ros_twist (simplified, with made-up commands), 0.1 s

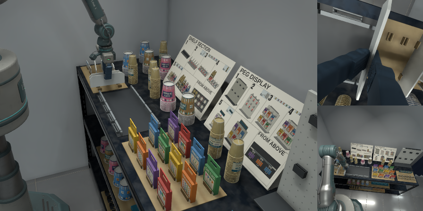R 559 118 86, 0 1 -100, 1 100 1, 3. Base. Camera 254 -1256 746, 34 79 -51, 92 -38 2

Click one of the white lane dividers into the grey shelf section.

twist: {linear: {x: -0.001, y: -0.009, z: -0.012}, angular: {x: 0.02, y: -0.03, z: 0.03}}
gripper: {position: 0.000}
cmd_vel: {linear: {x: 0.000, y: 0.000}, angular: {z: 0.00}}
